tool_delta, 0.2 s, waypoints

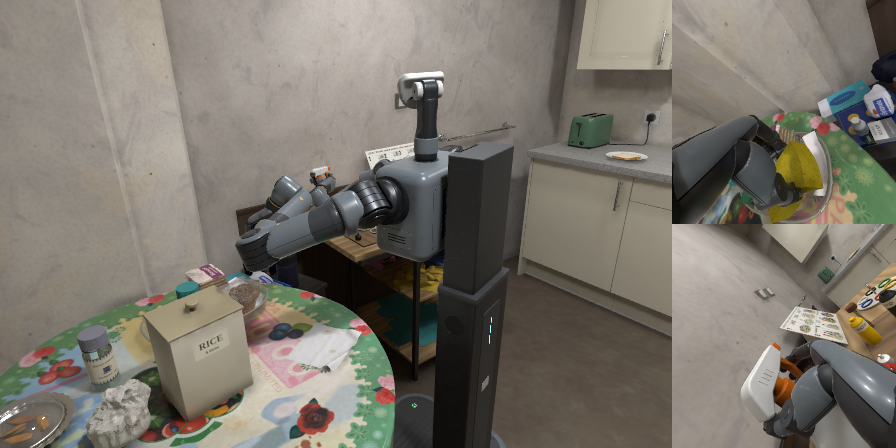R -105 550 1959, -47 1 88, 88 -1 47, 63, tips 17 8 124, 27 88 125, 6 87 125, -16 86 121. L -282 587 1335, -5 99 -12, 97 1 -26, 31, tips 17 -16 124, 25 -63 125, 6 -62 125, -14 -61 122. Base. Camera 762, -2 37 93, 100 5 0

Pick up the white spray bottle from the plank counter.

R500500500500500500493t500504500i500499500m500495500r500495500 L500500500500500500485t500491499i500504500m500503499r500501500 B500500500
